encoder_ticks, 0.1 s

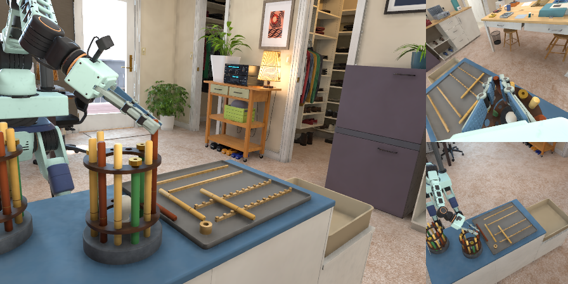R joints -1 56 -12 60 75 49 85, 834 111 992, 56 59 -58, 73 -68 1, 15. Torso joints 326. Base. Camera 1410 -230 1131, -71 65 -25, 66 75 7
2038,2690,1916,2725,2897,2608,3014,15,326,0,0,2048

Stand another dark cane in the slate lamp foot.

2044,2708,1929,2730,2908,2594,2987,0,326,0,0,2048
